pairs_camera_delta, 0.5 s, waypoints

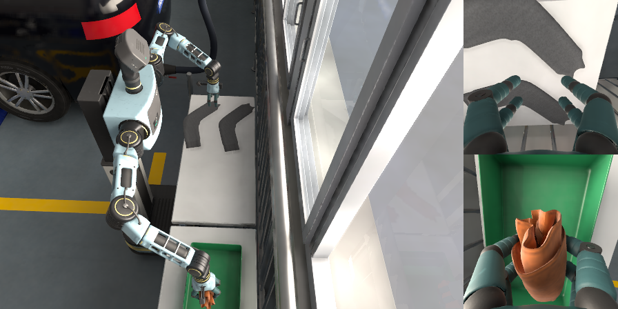R -93 525 1296, 9 73 68, -100 9 3, 26, tips 19 -21 131, 19 20 130, -19 22 131, -19 -21 131. L -103 -308 1935, -2 61 79, 9 -79 61, 58, tips 19 37 131, 19 -37 131, -19 -37 131, -19 37 131. Base. Camera 1462, 2 -62 -79

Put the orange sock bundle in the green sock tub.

R: position x=+5 y=+33 z=-22 rotation rx=-0.7 ry=+4.6 rz=+3.6 grip=-1 thumb thumb_x=+0 thumb_y=+1 thumb_z=+0 index index_x=+0 index_y=+0 index_z=+0 middle middle_x=+0 middle_y=-1 middle_z=+0 ring ring_x=+0 ring_y=+1 ring_z=+0 | L: position x=+0 y=+0 z=+0 grip=+1 thumb thumb_x=+0 thumb_y=+1 thumb_z=-1 index index_x=+0 index_y=+0 index_z=+0 middle middle_x=+0 middle_y=+0 middle_z=+0 ring ring_x=+0 ring_y=+0 ring_z=+0 | base forward=+0 left=+0 turn_left=+0.0
